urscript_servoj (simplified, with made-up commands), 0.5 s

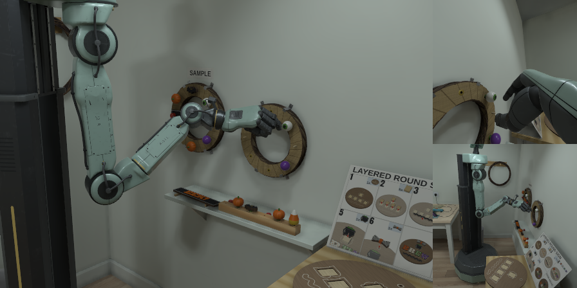R joints -30 -4 134 -35 -55 69, 584 200 317, 72 44 -54, 69 -52 50, 22, tips 20 28 148, 20 85 150, 8 53 89, -14 49 79. Torso joints 553. Camera 499 -1134 566, -7 97 -22, 100 7 1
servoj([-0.5323, -0.0679, 2.3443, -0.6146, -0.9565, 1.2055])
rq_move(206)
set_thumb([0.020, 0.028, 0.148])
set_index([0.020, 0.085, 0.150])
set_middle([0.008, 0.053, 0.089])
set_ring([-0.014, 0.049, 0.079])
set_torso([0.553])

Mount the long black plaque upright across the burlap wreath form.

servoj([-0.5286, -0.0756, 2.3524, -0.6097, -0.9557, 1.2008])
rq_move(204)
set_thumb([0.020, 0.027, 0.148])
set_ring([-0.014, 0.048, 0.079])
